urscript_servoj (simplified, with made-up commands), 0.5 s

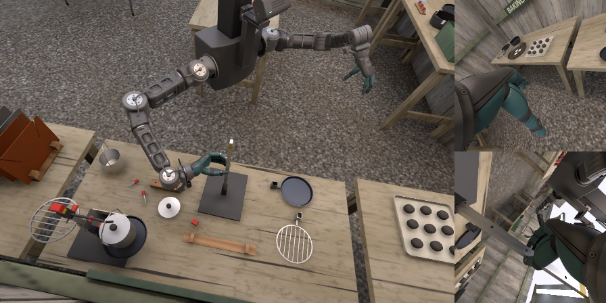R joints 54 91 -61 85 1 81 -9, 498 -436 255, 78 62 0, -62 78 -5, 15, tips 15 32 124, 21 61 125, 5 61 124, -13 60 121. L joints 81 59 -46 104 69 -97 35, 556 325 328, 0 0 -100, -100 0 0, 96, tips 15 12 123, 21 -106 124, 4 -106 125, -13 -107 122. Torso joints 150. Base. Camera 800 -751 1063, -38 39 -84, 64 77 7
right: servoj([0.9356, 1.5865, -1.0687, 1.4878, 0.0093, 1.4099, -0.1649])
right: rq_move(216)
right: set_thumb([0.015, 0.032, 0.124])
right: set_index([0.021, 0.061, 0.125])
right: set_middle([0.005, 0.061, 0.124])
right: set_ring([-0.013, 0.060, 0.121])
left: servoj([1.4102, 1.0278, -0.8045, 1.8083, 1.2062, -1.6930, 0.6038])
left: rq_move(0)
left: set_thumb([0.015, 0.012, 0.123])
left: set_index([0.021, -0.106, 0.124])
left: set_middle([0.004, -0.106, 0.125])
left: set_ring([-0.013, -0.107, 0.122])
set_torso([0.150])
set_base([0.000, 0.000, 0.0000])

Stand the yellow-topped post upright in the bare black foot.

right: servoj([0.9230, 1.5776, -1.0777, 1.4784, 0.0103, 1.4115, -0.1869])
right: rq_move(254)
right: set_thumb([0.018, 0.054, 0.115])
right: set_index([0.020, 0.048, 0.120])
right: set_middle([0.005, 0.056, 0.122])
right: set_ring([-0.012, 0.057, 0.120])
set_base([0.000, 0.000, -0.0002])
